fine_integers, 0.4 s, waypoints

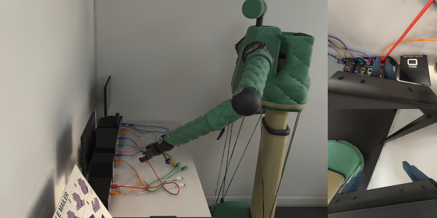R 246 -225 -5, 33 -15 -93, 68 -65 35, 110. L 657 467 83, 62 -37 -70, 51 86 -1, 11. Base. Camera 413 2043 889, 9 -95 -31, -99 -11 4
24611,-22509,-474,26024,11419,3508,11000,65682,46719,8295,6185,22742,-2711,1073,0,0,0

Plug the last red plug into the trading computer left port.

24621,-22497,-473,26015,11418,3504,11000,65716,46648,9642,6197,22738,-2742,0,-4,-3,-4
